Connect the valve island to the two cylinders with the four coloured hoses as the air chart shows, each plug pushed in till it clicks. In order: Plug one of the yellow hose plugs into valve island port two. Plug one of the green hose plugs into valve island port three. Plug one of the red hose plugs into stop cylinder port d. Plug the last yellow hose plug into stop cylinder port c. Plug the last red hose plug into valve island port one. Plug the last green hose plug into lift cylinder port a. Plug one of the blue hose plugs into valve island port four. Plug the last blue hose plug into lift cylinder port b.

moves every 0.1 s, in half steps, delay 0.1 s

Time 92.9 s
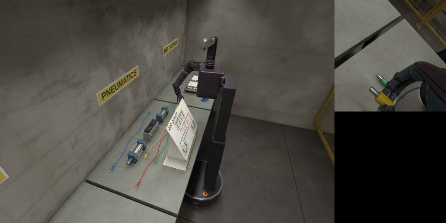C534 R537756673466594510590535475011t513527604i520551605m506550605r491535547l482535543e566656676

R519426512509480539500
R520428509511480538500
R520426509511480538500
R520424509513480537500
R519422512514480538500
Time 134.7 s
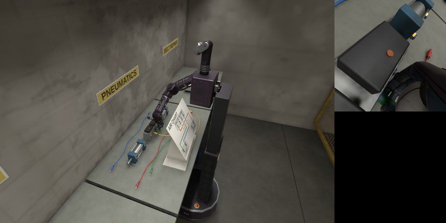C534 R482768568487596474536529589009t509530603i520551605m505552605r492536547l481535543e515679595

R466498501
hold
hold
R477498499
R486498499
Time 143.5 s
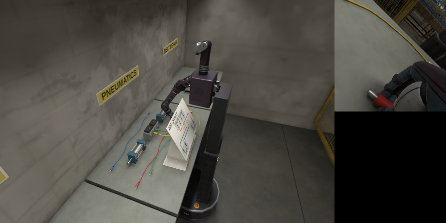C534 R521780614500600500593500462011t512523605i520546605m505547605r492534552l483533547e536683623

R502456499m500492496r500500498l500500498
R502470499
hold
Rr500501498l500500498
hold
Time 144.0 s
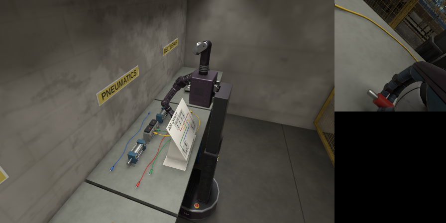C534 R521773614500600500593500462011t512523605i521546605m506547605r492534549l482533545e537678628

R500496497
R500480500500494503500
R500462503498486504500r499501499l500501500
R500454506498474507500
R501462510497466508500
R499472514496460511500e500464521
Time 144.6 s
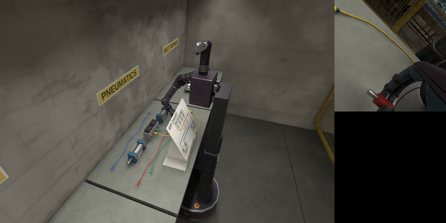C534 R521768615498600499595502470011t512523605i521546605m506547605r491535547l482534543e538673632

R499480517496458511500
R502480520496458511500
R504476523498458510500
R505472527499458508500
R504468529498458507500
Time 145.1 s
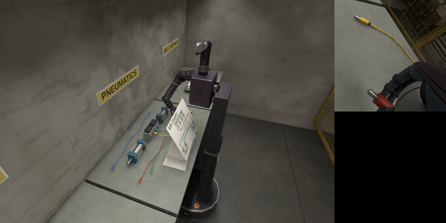C534 R520762619490599494599510502011t512523605i521546605m506547605r491535547l482534543e539666637

R504468529498458507500
R504472529498458504500
R504480529498458504500
R502490527497458505500
R502500527495458507500t503519494r500501499l500501499
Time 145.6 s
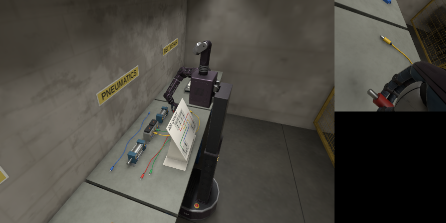C534 R521756626488599489592515536011t512523605i521546605m506547605r491535547l482534543e542659641

R503506524495458507500
R501510523495458507500e525504510
R500512521495456507500e537512512
R501516523495458507500e539516511
R504516523495458507500e539516511
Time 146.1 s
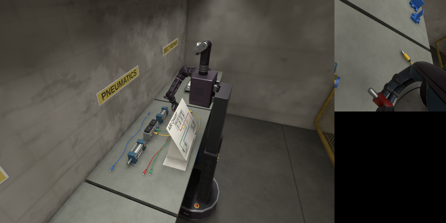C534 R521757632488597480574522564011t514524605i521547605m506547605r491536547l482535542e547658644

R503518524495458507500e536516508
R500524524495458507500
R496542525495460504500
R489558523497464503500e504540486
R482548516498476501500t501518495
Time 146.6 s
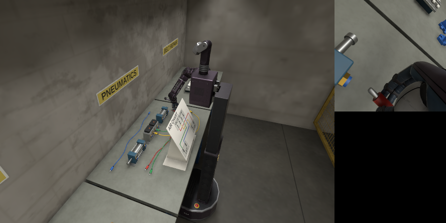C534 R522763638491596473547528584011t514524605i521547605m506547605r491536547l482535542e554662645

R482524510
R486502505
R494498500
hold
hold
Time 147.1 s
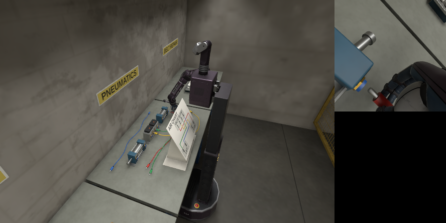C534 R519769641494596471538529588011t514524605i521547605m506547605r491536547l482535542e553667642

hold
R497498500500490503500
R493496501500482503500t500518494
hold
hold
hold
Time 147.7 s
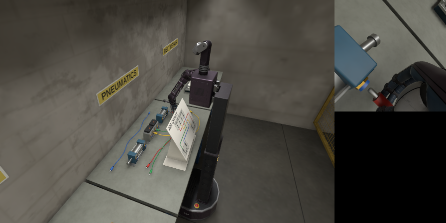C534 R518769641495595471531530590011t514524605i521547605m506547605r491536547l482535542e553667643

hold
R500498497499500498500
R497498497499502498500
R493498498
R492498499
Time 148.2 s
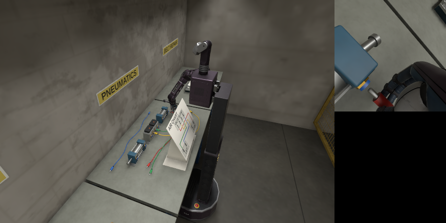C534 R517769641495595470532530590011t513524605i521547605m506547605r491536547l482535542e553667643

R491498502
R491498502
R490500501
R492500499
R494500500
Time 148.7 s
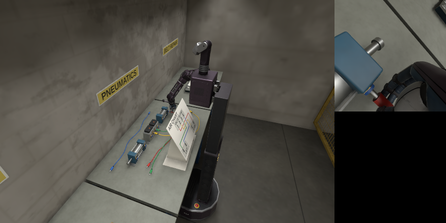C534 R515769642495595470532530590011t513524605i521547605m506547605r491536547l482535542e551667642

hold
hold
R493498498t501522492i497490496m499489495r500500501l500500501
R486496499t504535483i495483492m498483490
R482496500t506545472i494477487m497478485
R479496500m497477484
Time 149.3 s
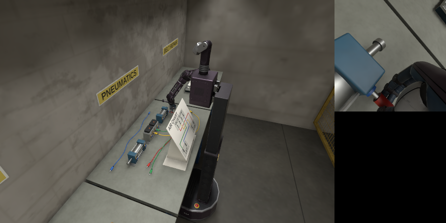C534 R515769642496595470532530590010t513524605i521547605m507547606r491536547l481535543e550668641

R476496500
R477496499i494476487r500500499
R475496498t508543473
R472496498
R467496499
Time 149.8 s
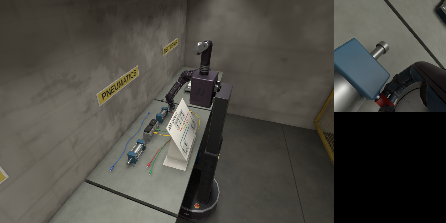C534 R513769642496595470532530590009t511526604i519548606m505547606r491536547l481535543e548668640

R463494500t509544472i495476487m499477485
R460494500
R462496499
hold
R465494499
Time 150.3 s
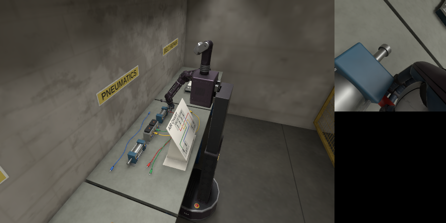C534 R511769643497595470533529590009t509526604i520548606m504548606r491536547l481535543e547669639

hold
hold
hold
R480494499
R492496497
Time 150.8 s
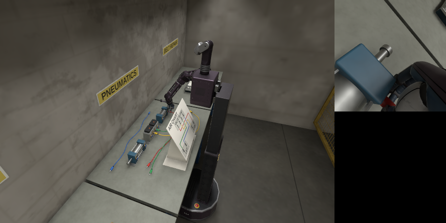C534 R511769643497595470533529590009t508527604i520548606m504548606r491536547l481535543e546669639

R505498496
R513498497
R513498497
hold
hold
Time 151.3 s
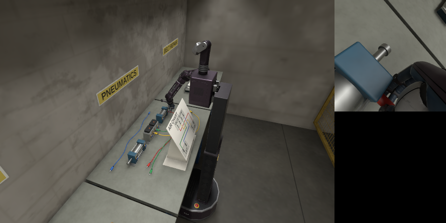C534 R511769643495595470532530590009t511526604i521548606m505548606r491536547l481535543e549668641

Rt505536481i495481491m499482489
Rt501513496i498493498m500493497
R509500495t500499500i500501500m500501500
Rt500497500i501503500m500503500
Rt500496499i500505499m499505499
Rt500493500i499510499m499510499r500499504l500499503
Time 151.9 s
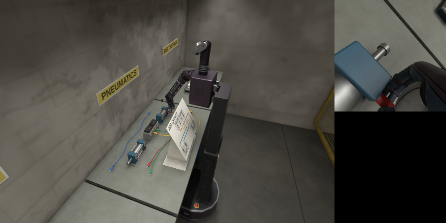C534 R512769643495595470532530590014t512524605i521550606m505550606r491536547l481535543e550668641

Ri499507499m500508499r500499503
Rt501499501i499504500m500504500r500498506l500499503
Rt501502500m501500500r500500503
Rt501503500r500501503l501498503
Ri500499500r500500502
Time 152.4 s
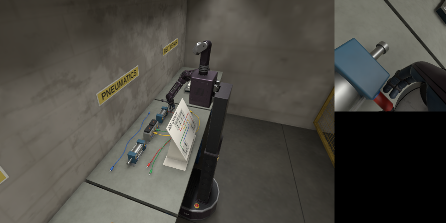C534 R513769643495595470532530590027t512519605i520558605m505558605r492534552l481534546e550668641

hold
Rl500500501
Rr500500501
R503486497t500496500i500504500m500504500r500500501l500501501
R505466496
R519438497502502499500i500504500r500499501
R537414500503508500500
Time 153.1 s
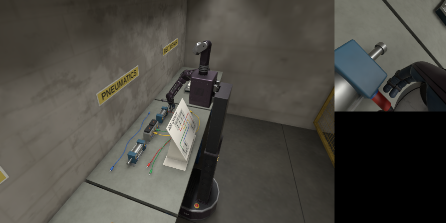C534 R513767642495595470532530590030t512518605i520560605m506560605r492534555l482533550e551666642

R563410508504516502500
R586422523505526503500
R604446531508534501500
R614466536513536499500
R618484535514536495500e583474510
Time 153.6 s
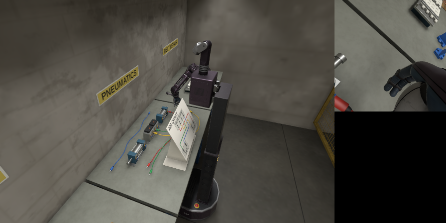C534 R528749646490596475544527586032t512517605i520562605m506562605r492533556l482533550e568654650

R618498535515534492500
R615514535514534488500
R611530536514534485500
R603550532515534484500
R589568526517532483500
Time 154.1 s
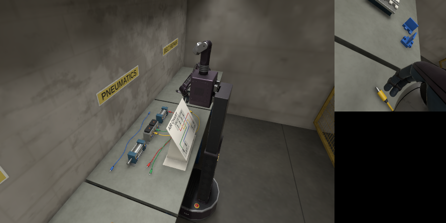C534 R555750655491599489568514572032t512517605i520562605m506562605r492533556l482533550e584651651

R567578516515526484500
R538574507512518489500e466560485
R517556501506510495500
R506530498
hold
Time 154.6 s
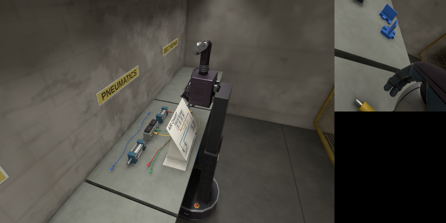C534 R570766659500600500581500558032t512517605i520562605m506562605r492533556l482533550e579662649

hold
hold
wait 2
R497498500
hold
hold
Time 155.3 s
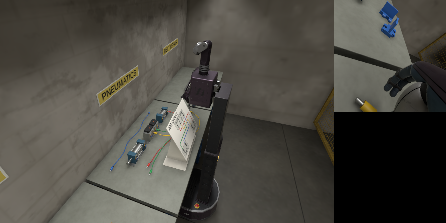C534 R570767659500600500581500558032t512517605i520562605m506562605r492533556l482533550e578663648

hold
R499526496
R500552494
R500564494
R499554496
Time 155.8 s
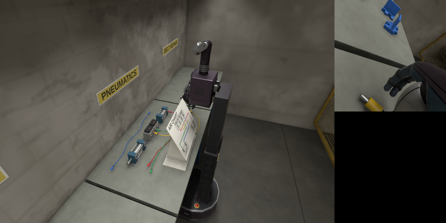C534 R570773659500600499581500558032t512517605i520562605m506562605r492533556l482533550e576667647

R499538496
R500526497
hold
R500504497
hold
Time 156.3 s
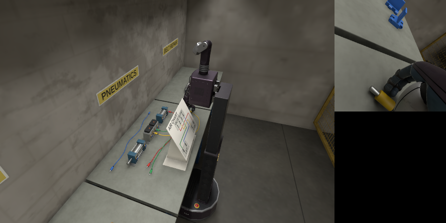C534 R570780659500600500581500558032t512517605i520562605m506561605r492533556l482533550e572674643

hold
Rt500506500i500495500m500495500
hold
Ri500494500m500495500
Rt500506500i500494500m500495500
Ri500494500m500495500
Rt500506500i500494500m500495500
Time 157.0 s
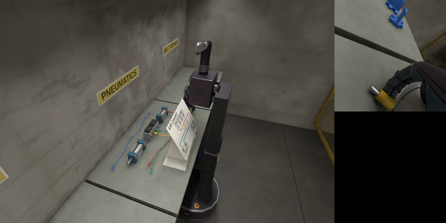C534 R570780659500600500581500558023t512520605i520557606m506556605r492533556l482533550e572674643

Rt500506500i500494500m500495500
Rt500507500i500494500m500495500
Rt500509499i500494500m500494500
Rt500506499i500493500m500496500
Rt501510498i499497499m499498499r500500499
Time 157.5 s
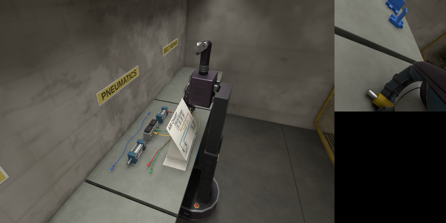C534 R569780659499600499581501558013t512523606i521548606m506549606r492533556l482533550e572673644

R502504499t502516495i498496497m499496497r500500498l501500498
Rt502522493i498494496m499494496r500500497
Ri498493496m500493496
R500500497t502519494i498492496r500500498l500500498
R500492497i498491496r500500498
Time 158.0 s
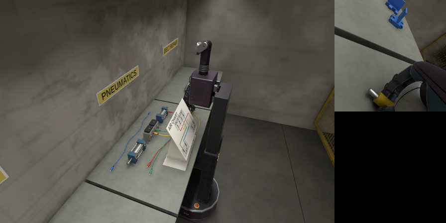C534 R570780659500600500581500558011t512525605i520548606m505549605r492533553l482533548e572674643

R502476499r500500498l500500498
R500458497
R500456497r500500498l501501498
R500472497
hold
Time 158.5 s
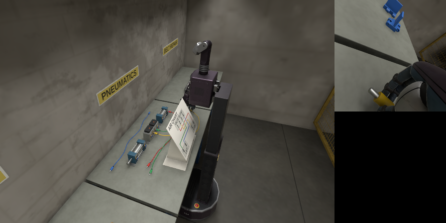C534 R570774659500600500581500558011t512525605i520548605m506549605r492533551l482533546e575669646

Ri498492497r500501498l500500498
hold
R497494497
R496476495
R491452492497500503500r500501499l500501500
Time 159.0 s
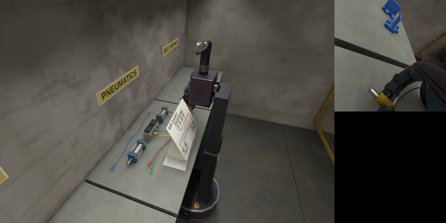C534 R570773659500600500581500558011t512525605i520548605m506549605r492534548l482534543e575668646

R474428483491498508500
R459412472486496512500
R444410461483494514500
R432418450481492514500r499501499
R425438438481490514500
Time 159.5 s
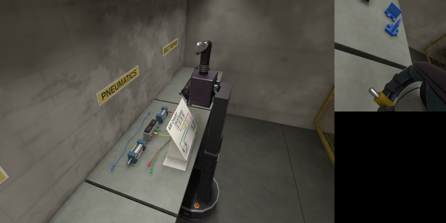C534 R561755653493599491579511560011t512525605i520548605m506549605r492535547l482535543e583656650

R420456429482486513500e480486504
R417480421484480512500
R418496418487476509500
R412504418487476509500
R409504423489476509500
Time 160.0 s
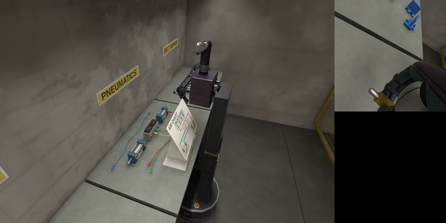C534 R543748636486596477568526568011t512525605i520548605m506549605r491536547l482535543e578654651

R405500429491476511500
R405502431491474511500
R408512429494474508500e414526474
R416528425498474504500e396524463
R426548424504474499500e383530448
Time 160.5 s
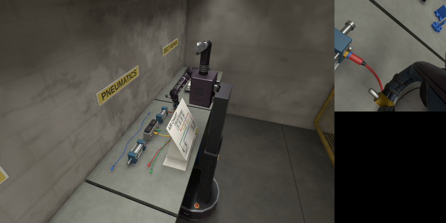C534 R521750620485593467551536578011t512525605i520548605m506549605r491536547l482535543e560660647

R435564429508474493500
R450584443508476491500
R459588459506482492500
R469564480
R476528494502496499500
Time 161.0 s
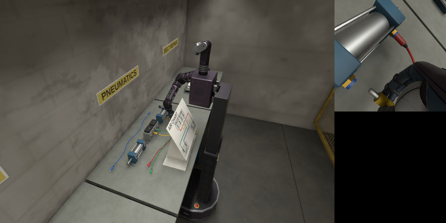C534 R507767607496595470538529588011t512525605i520548605m506549605r491536547l482535543e537671633

R486504502m499491496
hold
hold
hold
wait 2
R502500499
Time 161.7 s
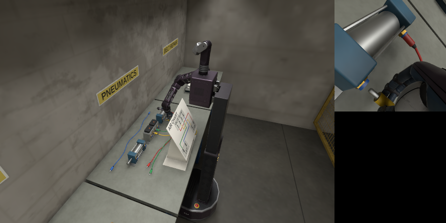C534 R505769607496595470537529588011t512525605i520548605m506549605r491536547l482535543e535674629

R503500497
hold
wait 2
R496498498500502500500
R492498499500504500500
R490498501
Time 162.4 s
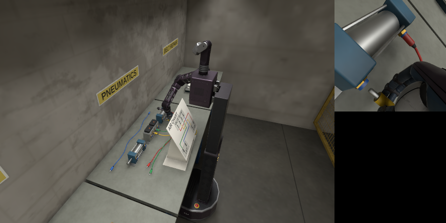C534 R505769607496595470537529588011t512525605i520548605m506549605r491536547l482535543e535674629

R490500501
R491500502500502500500
R491500502
R491498502
R492498499
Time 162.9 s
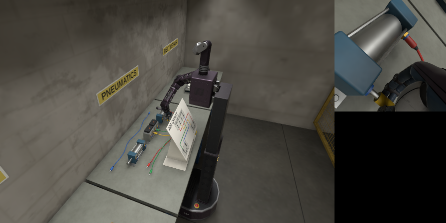C534 R503769608496595470539529587011t512525605i520548605m506549605r491536547l482535543e534674628

R494498500
hold
hold
R493498498t505529488i498487495m498485492r500500501
R487498501t508542476i496480490m498479487
R482498500t509545471i495478489m498477485
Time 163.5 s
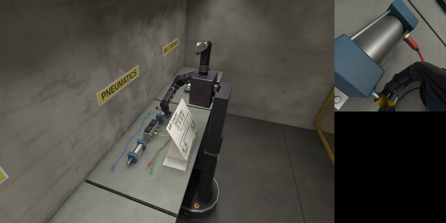C534 R502769608496595470539529587010t511526605i521548605m505549605r491536547l482535543e534674628

R479498500i494478488r500501500
R476496500
R479496500i494477488r500500499
R476496500i494477488m498476484r500500499
R470496499
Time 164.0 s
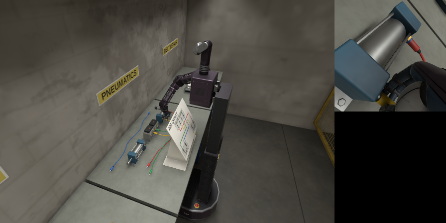C534 R500769609496595470540529587009t510528604i521548605m505549605r491536547l482535543e532674627

R466496501
R463494500t510543471m498477486
R462494502
R463494500
R466494501
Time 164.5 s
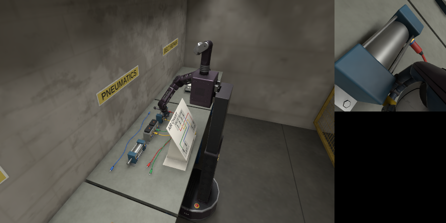C534 R497769609497595470540529587008t506530603i520549606m505551606r491536547l482535543e531675625

hold
hold
hold
R483492502
R496494501
R508496501
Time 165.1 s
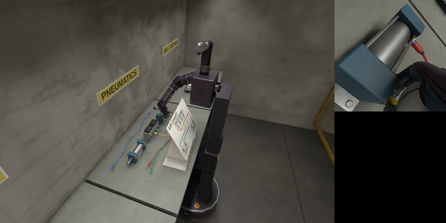C534 R497769609497595470540529587007t505531603i520549606m506551606r491536547l482535543e530675624

R517496501
R516496500
hold
hold
Rt508533483i495481491m498482490
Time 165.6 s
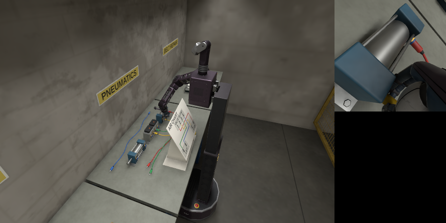C534 R498769609495595470539530587006t508530603i521549606m506550606r491536547l482535543e532674627

Rt502512496i498493498m499493497
Rt500499500i500501500m501501500
Rt500497500i500503500m501503500
Rt500496499i500505499m501505499
Rt501493500i500510499m500509499r500498502l500499501
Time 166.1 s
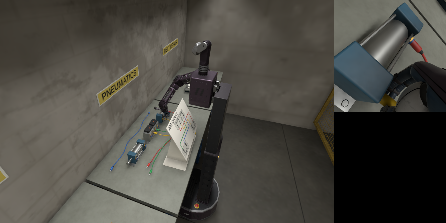C534 R499769609495595470539530587012t509527604i521550606m506552606r491536547l482535543e533674627

Rt503493500i499507499m500506499r500498505l500498505
Rt504495501i499504500m499502500r500499504l500499504
Rt503499501i499500500m499499500r500500503
Rt501501500r500500502l500500501
Rl500500501
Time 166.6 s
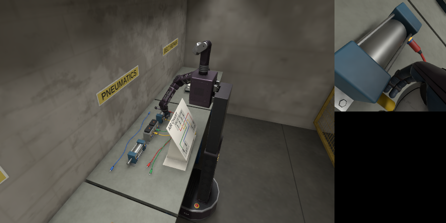C534 R499769609496595470539529587026t512519604i520558605m506558605r492534552l482534547e533674627

Rt500501500r500500502l500500501
Rl500500501
Rr500500502l501500501
R503488497t500496500i500504500m500504500
R507468496l501500501
R510440496500496503500
R513418499498490504500e514440543
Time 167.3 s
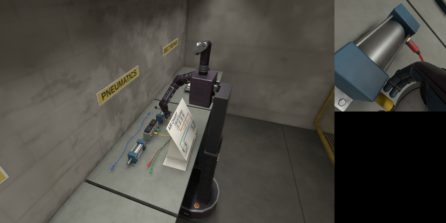C534 R500767609496595470539529587030t512518604i520561605m505561605r492534555l482533549e533673628

R509408508495482507500l500499501e512422548
R500414518494476508500e515420545
R491422526492472509500e523428541
R485418529495468510500
R488424526499470508500
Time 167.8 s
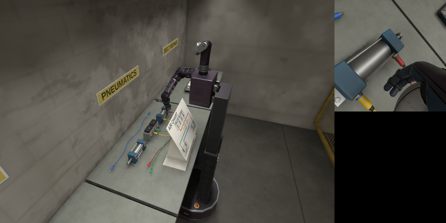C534 R500748612494594466524534591033t512517604i520562605m505562605r492534555l482532550e537657638

R493442517504474505500
R497468508506484500500
hold
R499496498503498500500
hold
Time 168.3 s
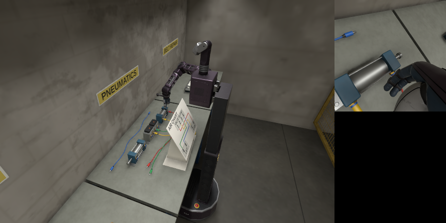C534 R499736616497594467507533594033t512517604i520562605m505562605r492534555l482532550e541648643

R502500499
B500500501
B498504508
B496510523
B493518540
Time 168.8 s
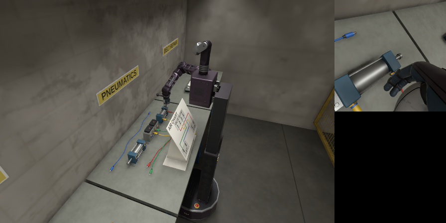C534 R498737616497594467506533594033t512517604i520562605m505562605r492534555l482532550e540648642

B490524555
B488530565
B487532571
B487532572
B487530570
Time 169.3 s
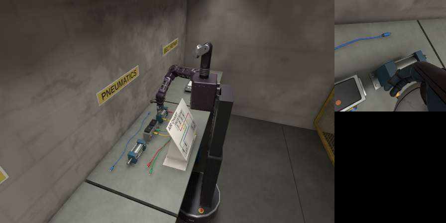C534 R483736585504595468488533594033t512517604i520562605m505562605r492534555l482532550e519648619

B489527560
B491521548
B494515533
B497507516
B500505511
